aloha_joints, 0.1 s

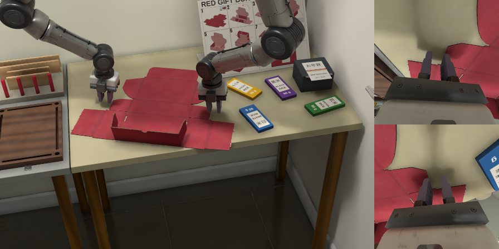R joints -8 28 -61 86 5 -62 64, 141 -176 34, -1 -8 -100, -5 -100 8, 22. L joints 6 36 -79 86 13 -56 70, 163 223 34, 1 8 -100, -5 -100 -8, 22. Torso joints 711. Base. Camera -1354 -324 1216, 76 13 -64, 14 -99 -3
[0.098, 0.634, -1.378, 1.499, 0.226, -0.981, 1.217, 0.24, -0.134, 0.483, -1.059, 1.494, 0.088, -1.085, 1.121, 0.24, 0.711, 0.000, 0.000, 0.000]

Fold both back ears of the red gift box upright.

[0.096, 0.614, -1.377, 1.457, 0.225, -0.959, 1.211, 0.00, -0.133, 0.469, -1.057, 1.454, 0.085, -1.058, 1.124, 0.00, 0.711, 0.000, 0.000, 0.000]
